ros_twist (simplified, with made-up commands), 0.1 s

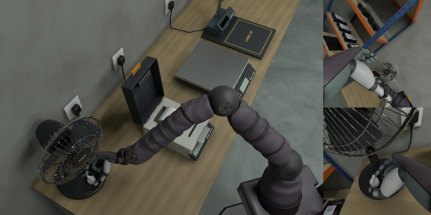R 754 -383 51, 69 41 -60, 51 -86 0, 22, tips 15 15 139, 15 69 141, 7 35 79, -9 32 70, -22 31 63. L 467 76 490, 17 -97 -15, -97 -19 14, 114, tips 15 24 137, 21 -109 141, 4 -109 141, -13 -110 136, -28 -111 118. Camera 614 104 1136, -16 -56 -81, -96 27 1

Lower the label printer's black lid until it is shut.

right_twist: {linear: {x: 0.000, y: 0.000, z: 0.000}, angular: {x: 0.00, y: 0.00, z: 0.00}}
right_gripper: {position: 0.022}
right_thumb: {thumb_x: 0.000, thumb_y: 0.000, thumb_z: 0.000}
right_index: {index_x: 0.000, index_y: 0.000, index_z: 0.000}
right_middle: {middle_x: 0.000, middle_y: 0.000, middle_z: 0.000}
right_ring: {ring_x: 0.000, ring_y: 0.000, ring_z: 0.000}
right_little: {little_x: 0.000, little_y: 0.000, little_z: 0.000}
left_twist: {linear: {x: 0.000, y: 0.000, z: 0.000}, angular: {x: 0.00, y: 0.00, z: 0.00}}
left_gripper: {position: 0.114}
left_thumb: {thumb_x: 0.000, thumb_y: 0.000, thumb_z: 0.000}
left_index: {index_x: 0.000, index_y: 0.000, index_z: 0.000}
left_middle: {middle_x: 0.000, middle_y: 0.000, middle_z: 0.000}
left_ring: {ring_x: 0.000, ring_y: 0.000, ring_z: 0.000}
left_little: {little_x: 0.000, little_y: 0.000, little_z: 0.000}
